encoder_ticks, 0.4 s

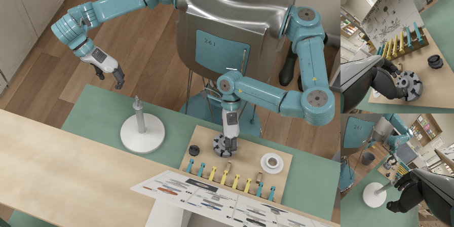R joints 76 53 -31 97 107 -102 -40, 455 -272 276, 5 2 -100, 9 100 2, 46, tips 15 16 125, 21 78 126, 4 78 126. L joints 99 27 -107 129 53 -103 134, 412 125 68, 0 0 -100, -86 -50 0, 41, tips 15 -18 124, 21 -75 125, 5 -75 125. Torso joints 299. Base. Camera 1098 232 1400, -46 -21 -86, -38 92 -2
2910,2648,1697,3147,3266,882,1597,46,15,16,125,21,78,126,4,78,126,3169,2357,826,3521,2651,882,3571,41,15,-18,124,21,-75,125,5,-75,125,299,0,0,2048

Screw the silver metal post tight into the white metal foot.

3016,2591,1568,3049,3345,834,1443,47,15,16,125,21,78,126,4,78,126,3168,2357,825,3521,2650,882,3571,42,16,-18,124,21,-75,125,5,-74,125,299,0,0,2048
